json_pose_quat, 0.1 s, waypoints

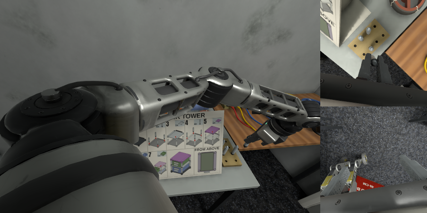R 358 -428 353, 0 0 -100, 0 -100 0, 110. L 567 127 153, 2 33 -94, 100 4 3, 13. Base. Head 56 40. Camera 88 70 592, 43 64 -64, 83 -56 0
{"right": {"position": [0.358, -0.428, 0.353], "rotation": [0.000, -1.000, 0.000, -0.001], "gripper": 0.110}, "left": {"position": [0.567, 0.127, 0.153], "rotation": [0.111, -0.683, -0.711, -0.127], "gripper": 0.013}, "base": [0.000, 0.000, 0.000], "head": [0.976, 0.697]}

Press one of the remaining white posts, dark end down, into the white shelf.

{"left": {"position": [0.578, 0.214, 0.233], "rotation": [0.130, -0.635, -0.751, -0.125], "gripper": 0.000}, "head": [0.974, 0.697]}
